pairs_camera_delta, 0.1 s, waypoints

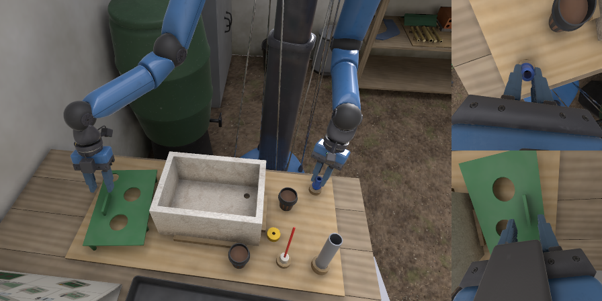R -359 104 865, 2 85 52, -100 2 2, 40. L 296 91 946, -17 82 55, -80 -44 41, 21. Base. Camera 850, -2 -65 -76

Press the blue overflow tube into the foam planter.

R: position x=+0 y=+0 z=+0 rotation rx=-0.1 ry=+0.4 rz=+0.4 | L: position x=-1 y=-41 z=-49 rotation rx=+0.2 ry=+0.1 rz=+0.5 grip=-21 | base forward=+0 left=+0 turn_left=+0.0
